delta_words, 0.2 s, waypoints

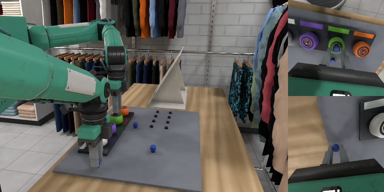R -130 377 583, 0 100 1, 21 -1 98, 19. L -104 335 884, 0 100 0, 20 0 98, 29. Base. Camera 421, 0 30 95, 100 -1 0

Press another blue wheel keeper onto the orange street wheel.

R left 14 up 54 away 111 tipaway 0 close 19 L right 73 down 21 near 15 tipaway 0 open 5 B500500500
